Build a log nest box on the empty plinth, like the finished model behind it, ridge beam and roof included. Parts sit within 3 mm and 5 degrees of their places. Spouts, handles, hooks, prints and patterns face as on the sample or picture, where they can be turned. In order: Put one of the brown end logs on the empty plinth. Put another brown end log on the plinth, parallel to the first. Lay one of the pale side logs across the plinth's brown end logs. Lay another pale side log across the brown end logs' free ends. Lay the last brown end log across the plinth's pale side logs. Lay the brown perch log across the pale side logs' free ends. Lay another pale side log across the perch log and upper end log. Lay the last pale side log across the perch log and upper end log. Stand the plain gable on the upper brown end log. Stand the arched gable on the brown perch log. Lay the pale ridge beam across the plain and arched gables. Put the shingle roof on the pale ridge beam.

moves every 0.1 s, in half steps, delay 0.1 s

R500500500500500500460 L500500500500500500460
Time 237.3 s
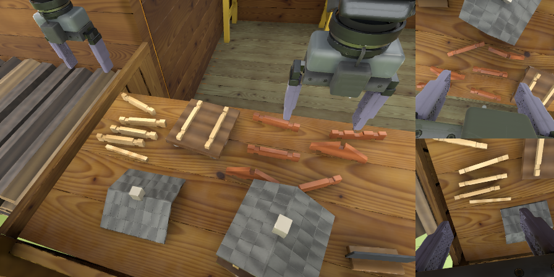C553 R420579369500600500596500473094e464535447 L540573311500600500404500527094e577522394

R500500500502498506460 L504500505498502494460
R503498501505496513460 L509500512498506488460
R503498501506492528500 L516502520492510475500
R504496499508486544500 L523500526483516462500
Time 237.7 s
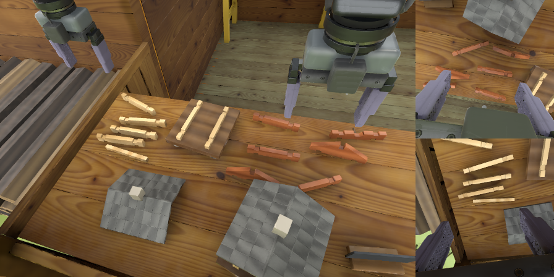C553 R421579369488599503596512477080e460535451 L542573313511599496406511531094e580523394

R505494496502480555460 L527500530473522457500
R508490493490474557470 L527498530465526460500
R512492491482470552500 L523496527461528470460
R513490489473468542500 L515496522457530482465
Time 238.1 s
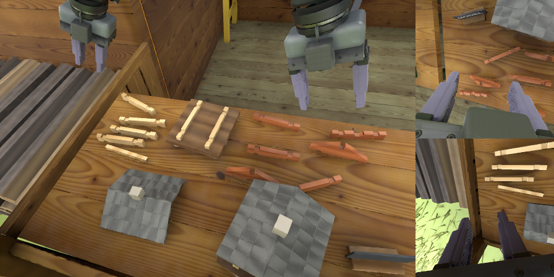C553 R422577367448585492585551492036e439530461 L547572320535587467421547539057e599526395

R514488486470468533500 L511496517460530490500
R515492488473470519500 L508496516467528498500
R513492489476472509500 L504496511474524506500
R517492489478472509500e436426488 L502496512477524507500
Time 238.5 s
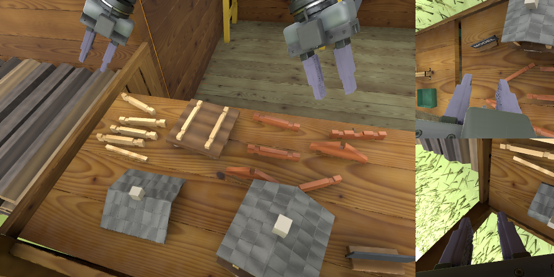C553 R425576365439570463576565498036e420515464 L549571323527574438431560540036e618521391

R517490489476466505500 L499494513477530513500
R521490488473454496500 L498494516478540521500
R529492493477444485500 L500498523486548529500
R534490493488440479500 L500498528498552533500e595438508
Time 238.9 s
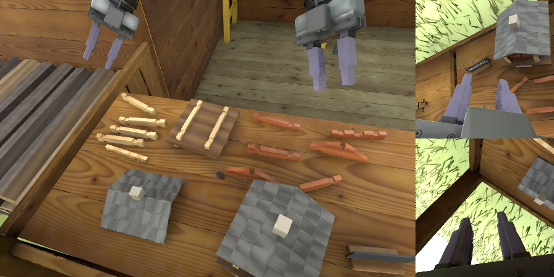C553 R430573363458561433577563511036e408499466 L549570327496564423435557551036e635506385

R537492496501438476500 L496496529510552532500e592450527
R534494500517438476500 L496496529523554526500
R530494506531440481500 L496498529534552515500
R525496510541444489500 L501500532541550501500
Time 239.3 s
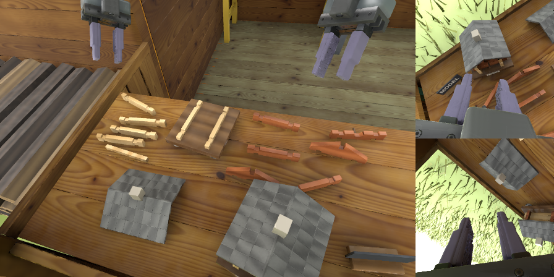C553 R438572363502573431572547551036e402487471 L549570335457570444452535581036e652496389

R519496510544448498500e497474448 L507502529545546489500
R518494512545450506500e506482427 L510502526544542476500
R511494513546450514500e516488413 L511500524539540463500
R509494513547452521500 L514498520532538455500
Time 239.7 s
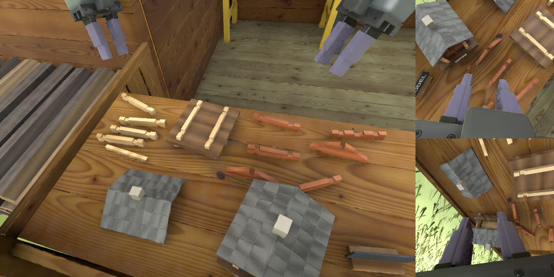C553 R441572367519591464544525586036e403483458 L551571341458590484485511598036e646488381

R507492512542454526500 L517496517522536451500
R502490512538456531500 L516494513513532450500e401462438
R502490510530462529500e538474410 L512494508504526455500e408450445
R501492504519472523500e528470433 L509494501498518467500e430456463
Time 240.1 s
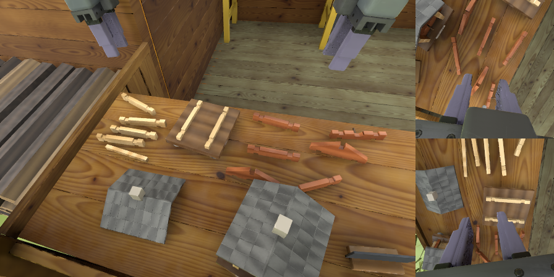C553 R441570370506600495511505599036e410479437 L555570345491600501510500599036e627480368

R499496503511484513500e519478460 L504498500498512479500e457472478
L500498500
R502498499501498502500
hold
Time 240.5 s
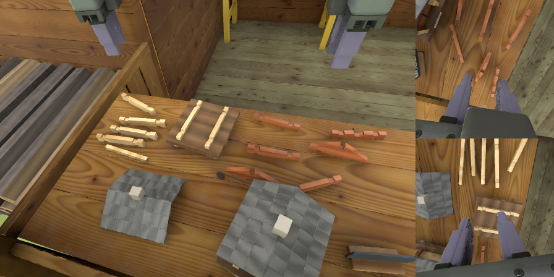C553 R441569370500600500504500600036e412477432 L556570345500600500515500599036e621477365

L500500500
hold
B500500499
B500499490
B500497474
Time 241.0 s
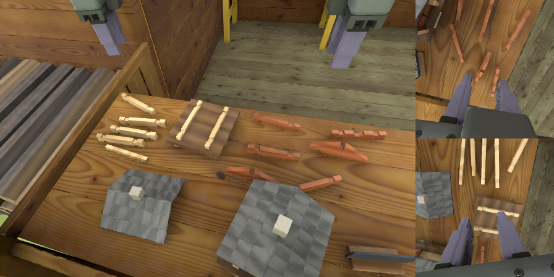C553 R441569370500600500504500600036e412477434 L555570345500600500516500599036e620477364

B500495460
B500495457
B499497467
B499500485
